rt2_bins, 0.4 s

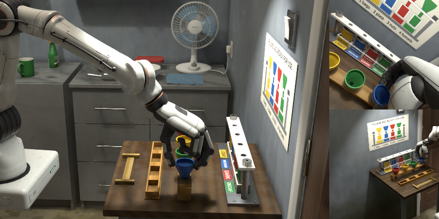R 670 -80 108, 0 0 -100, 100 9 0, 50, tips 21 30 176, 34 101 178, 9 101 178, -14 57 90, -30 56 81. Base. Camera 754 -1206 694, -12 93 -35, 99 13 1

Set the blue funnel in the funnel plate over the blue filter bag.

0 133 133 190 128 128 128 190 128 128 128 128 128 128 128 128 128 128 129 124 128 129 125 128 128 128
